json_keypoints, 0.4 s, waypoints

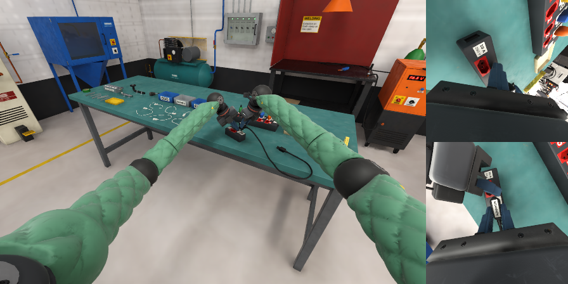R 1020 226 96, 21 37 -91, 88 -48 0, 18. L 1045 267 55, 32 -51 -80, 42 -68 60, 0. Camera 144 37 572, 77 32 -55, 38 -92 0
{"right": {"points": [995.4, 181.5, 205.1, 1003.4, 235.2, 96.4, 1036.6, 217.1, 96.5]}, "left": {"points": [1007.5, 328.5, 150.9, 1049.5, 260.4, 60.9, 1041.2, 274.0, 48.9]}}

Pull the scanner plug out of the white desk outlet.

{"right": {"points": [998.1, 183.2, 202.9, 1013.7, 232.5, 94.2, 1031.2, 222.9, 94.2]}, "left": {"points": [1010.3, 326.4, 154.9, 1050.5, 260.1, 62.8, 1041.9, 274.0, 51.2]}}
